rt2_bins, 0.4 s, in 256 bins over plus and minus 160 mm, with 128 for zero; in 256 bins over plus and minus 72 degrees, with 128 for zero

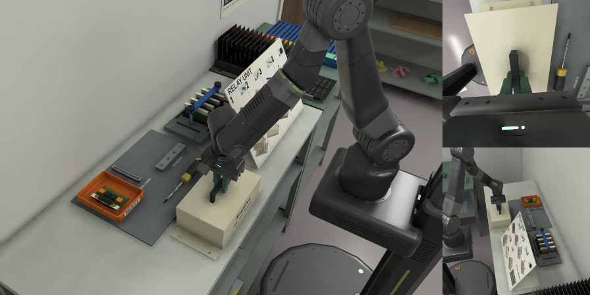R 402 245 111, -1 -1 -100, 100 1 -1, 14. Base. Camera 74 901 934, 34 -66 -68, -87 -50 5

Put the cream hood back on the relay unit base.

0 157 126 171 128 128 128 255 128 128 128
